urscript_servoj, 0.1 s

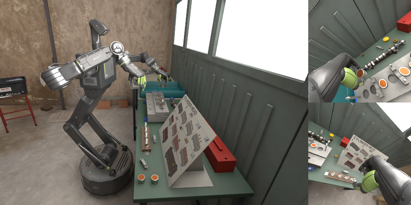R joints 103 80 -75 125 82 -85 44, 410 -326 1136, -1 0 -100, 100 0 -1, 25, tips 15 19 124, 15 75 126, 7 43 74, -10 40 66, -21 40 59. L joints 89 46 -87 118 50 -88 85, 502 166 1017, 5 0 -100, -98 -21 -5, 14, tips 15 -25 124, 15 -65 125, 7 -44 63, -10 -41 57, -22 -41 52. Torso joints 442. Base. Camera 620 -1093 1403, -14 91 -40, 99 16 3
servoj([1.8001, 1.4023, -1.3134, 2.1742, 1.4307, -1.4883, 0.7655]) # right
rq_move(188) # right
set_thumb([0.015, 0.019, 0.124]) # right
set_index([0.015, 0.075, 0.126]) # right
set_middle([0.007, 0.043, 0.074]) # right
set_ring([-0.010, 0.040, 0.066]) # right
set_little([-0.021, 0.040, 0.059]) # right
servoj([1.5466, 0.7964, -1.5183, 2.0578, 0.8754, -1.5296, 1.4787]) # left
rq_move(217) # left
set_thumb([0.015, -0.025, 0.124]) # left
set_index([0.015, -0.065, 0.125]) # left
set_middle([0.007, -0.044, 0.063]) # left
set_ring([-0.010, -0.041, 0.057]) # left
set_little([-0.022, -0.041, 0.052]) # left
set_torso([0.442])
set_base([0.000, 0.000, 0.0000])

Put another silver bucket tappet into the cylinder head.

servoj([1.8405, 1.4043, -1.3659, 2.1749, 1.4289, -1.4745, 0.7673]) # right
rq_move(187) # right
set_middle([0.007, 0.044, 0.074]) # right
servoj([1.5071, 0.8345, -1.5500, 2.1797, 0.8296, -1.5729, 1.5859]) # left
rq_move(255) # left
set_thumb([0.016, -0.042, 0.119]) # left
set_index([0.017, -0.049, 0.120]) # left
set_middle([0.007, -0.045, 0.063]) # left
set_ring([-0.011, -0.042, 0.056]) # left
set_little([-0.022, -0.042, 0.051]) # left
set_torso([0.445])
set_base([0.000, 0.000, -0.0001])
